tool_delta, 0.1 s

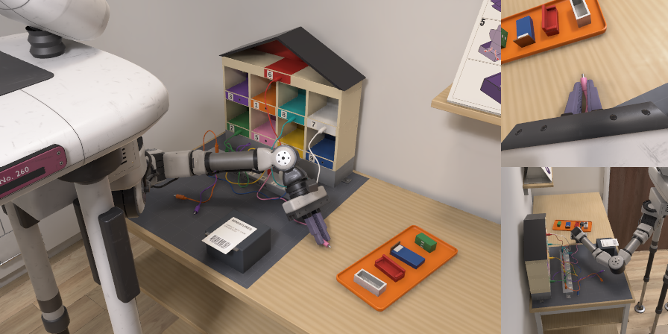R 167 849 1006, 40 74 -54, -80 0 -60, 11. Base. Camera 865, -1 53 85, 100 2 0

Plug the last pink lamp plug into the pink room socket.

R503500497500500500489 B500500500
